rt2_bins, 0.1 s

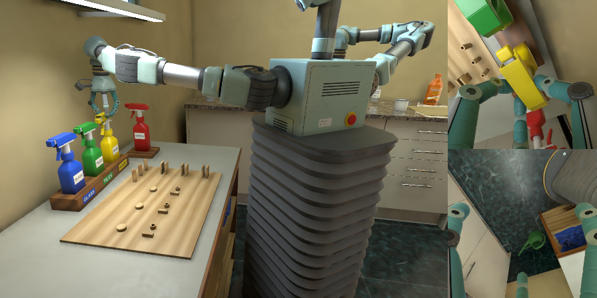R 306 -388 312, 0 0 -100, 0 100 0, 142, tips 0 -82 147, 71 41 147, -71 41 147. L 504 605 239, 1 2 -100, 51 86 2, 26, tips 0 26 147, 15 -12 144, -14 -12 144. Base. Camera -602 640 494, 83 -42 -36, -44 -90 2

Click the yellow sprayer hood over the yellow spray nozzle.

0 128 128 128 128 128 128 0 128 128 128 128 128 128 128 128 128 128 128 127 131 126 128 235 128 128 128 128 128 128 128 128 128 128 128 128
